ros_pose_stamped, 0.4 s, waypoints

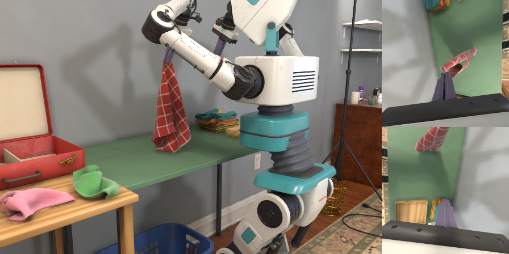R 455 -120 408, 47 -3 -88, 88 -5 48, 0. L 469 171 411, 47 -3 -88, -88 4 -47, 2. Base. Camera -621 1139 421, 69 -70 -20, -71 -70 0
right_pose: {position: {x: 0.4549, y: -0.1200, z: 0.4082}, orientation: {x: 0.704, y: 0.667, z: 0.166, w: 0.181}}
right_gripper: {position: 0.0000}
left_pose: {position: {x: 0.4694, y: 0.1714, z: 0.4106}, orientation: {x: -0.670, y: 0.701, z: -0.178, w: 0.167}}
left_gripper: {position: 0.0020}
base: {forward: 0.0000, left: 0.0000, turn_left: 0.000}

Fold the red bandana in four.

right_pose: {position: {x: 0.4549, y: -0.1200, z: 0.4082}, orientation: {x: 0.703, y: 0.667, z: 0.167, w: 0.179}}
right_gripper: {position: 0.0034}
left_pose: {position: {x: 0.4694, y: 0.1714, z: 0.4107}, orientation: {x: -0.670, y: 0.702, z: -0.174, w: 0.167}}
left_gripper: {position: 0.0000}
